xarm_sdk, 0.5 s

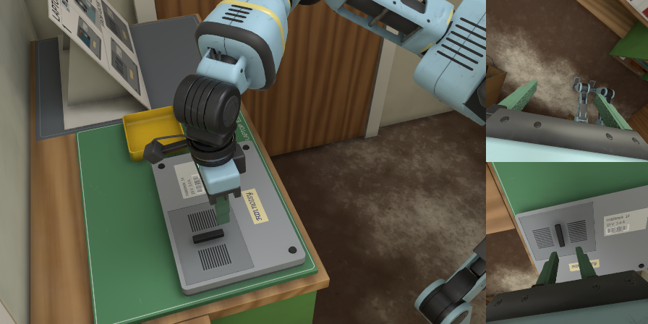R 570 -347 92, -1 1 -100, -29 -96 -1, 34. L 351 326 200, 0 0 -100, 0 -100 0, 110. Base. Camera 840 121 716, -40 -59 -70, -81 58 -2
right.set_servo_cartesian([569.9, -346.6, 91.7, -179.5, 0.8, -17.0])
right.set_gripper_position(262)
left.set_servo_cartesian([350.9, 326.0, 200.4, -179.9, 0.0, 0.0])
left.set_gripper_position(850)
base.move(0.0, 0.0, 0.0)

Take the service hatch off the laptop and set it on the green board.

right.set_servo_cartesian([596.5, -343.9, 83.3, -179.3, 0.4, -19.0])
left.set_servo_cartesian([350.8, 325.8, 200.4, -180.0, 0.0, 0.0])
base.move(-0.1, 0.1, 0.0)
